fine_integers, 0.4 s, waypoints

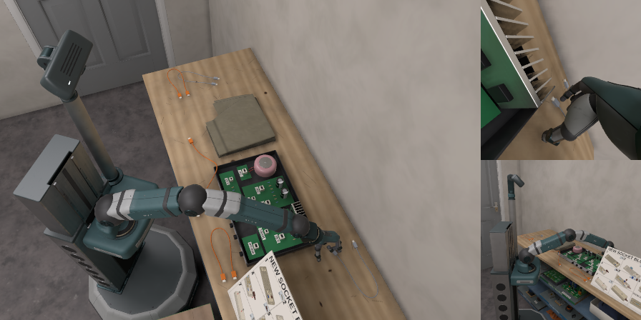R 838 129 22, 29 -33 -90, 76 65 1, 48, tips 15 3 124, 15 90 126, 6 43 74. Base. Camera 674 -448 1410, -16 53 -83, 96 30 0
83772,12910,2163,11428,24616,-2586,4818,1483,335,12448,1520,8990,12566,640,4317,7426,0,0,0

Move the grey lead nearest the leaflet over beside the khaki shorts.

84849,13167,2449,11842,24735,-2542,2959,1596,1613,10730,1621,7651,10774,641,4318,7438,0,0,0
